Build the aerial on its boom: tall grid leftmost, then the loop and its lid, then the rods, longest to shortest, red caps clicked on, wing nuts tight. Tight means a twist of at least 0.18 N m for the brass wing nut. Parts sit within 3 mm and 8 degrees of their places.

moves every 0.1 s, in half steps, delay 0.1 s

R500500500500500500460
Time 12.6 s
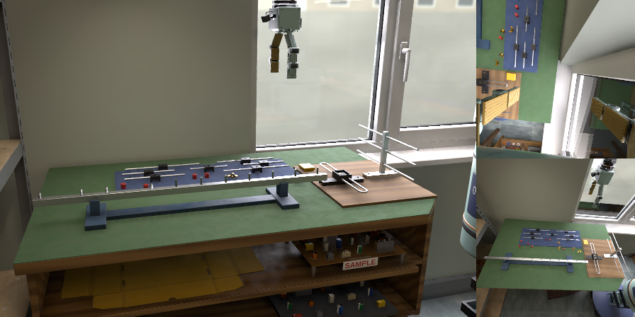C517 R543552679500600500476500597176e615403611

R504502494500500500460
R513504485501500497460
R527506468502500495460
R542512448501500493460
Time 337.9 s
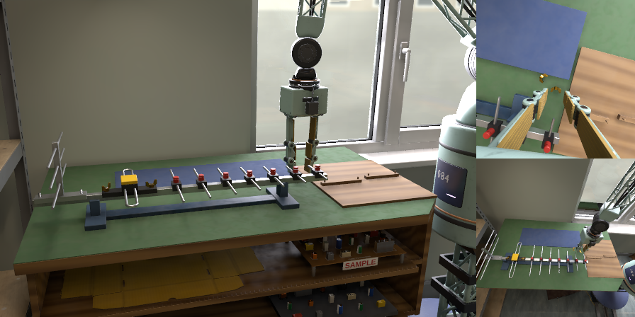C517 R550610587500600500593500537045e571409584

R500534500
R501524502
R498516501
R500508500
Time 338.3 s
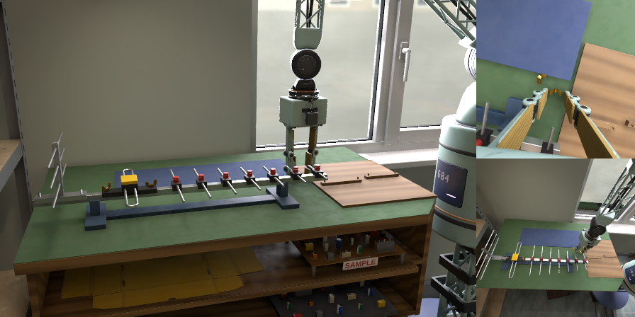C517 R550617587500600500593500537045e565415585

hold
hold
R500500500500500500460
R500500500500500500460
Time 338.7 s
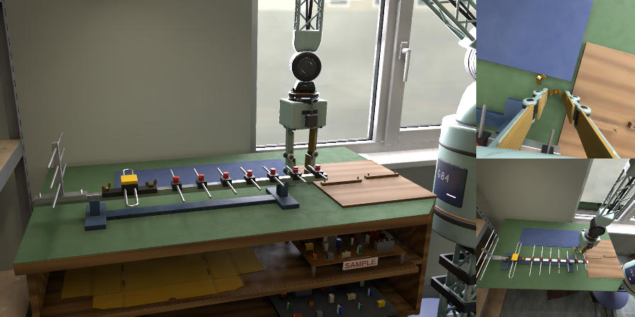C517 R550618587500600500593500537045e564416585

R500500500500500500460
R500500500500500500467
R500500500
R500490500
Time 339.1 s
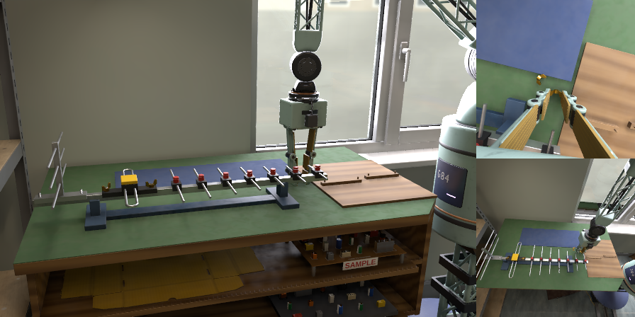C517 R550618587500600500593500537031e564416585

R500478500
R501468502497500497500
R499464503495498494500
R498472501487492486500
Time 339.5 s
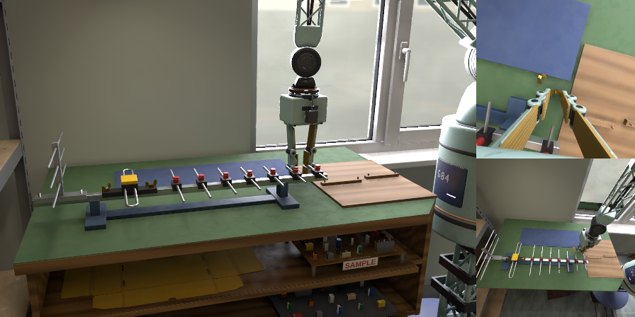C517 R550614587500600500593500537031e567413585

R497484499480486476500
R494498501473482471500
R495502503464478466500
R495506503459476464500
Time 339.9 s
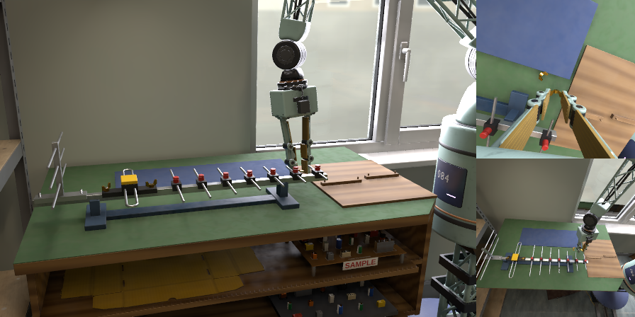C517 R549610587515598489589491546031e567413592

R494508505454476462500
R494508505452478463500
R494508507449480466500
R495508504450480468500
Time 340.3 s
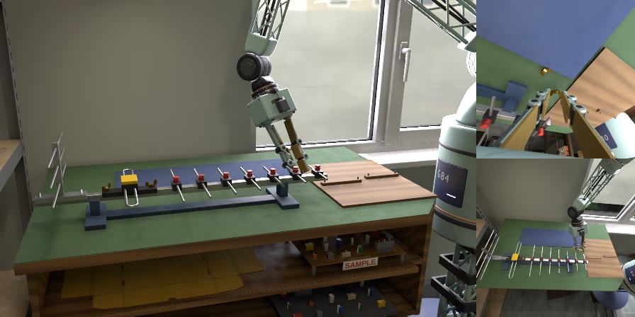C517 R548611587540586469577486562031e555431605

R497508503453484469500
R499510503456486472500
R500516504466490478500
R501524502475494485500
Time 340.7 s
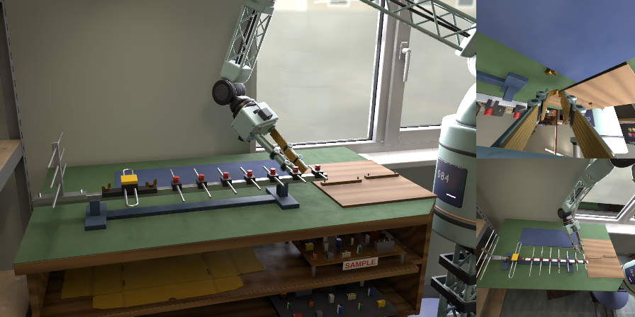C517 R547612588562561451566494575031e542456616

R503528501487498491500
R501526502
R501518502
hold
